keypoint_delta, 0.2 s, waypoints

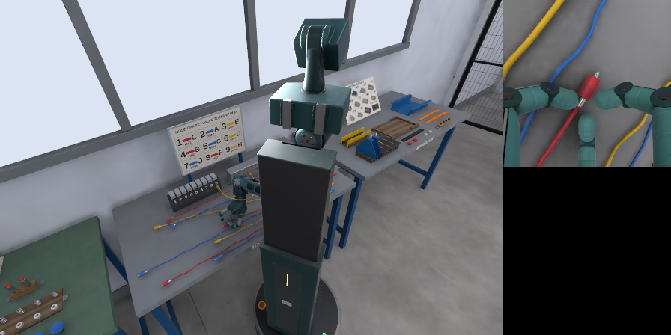R -207 1017 844, -55 83 -10, -57 -28 78, 22, tips 0 -19 136, 16 9 137, -17 10 136. Base. Camera 1030, -5 62 79, 100 8 0

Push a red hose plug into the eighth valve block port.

R496506500502501496497499503t500499499i500501500m500500500 B500500500
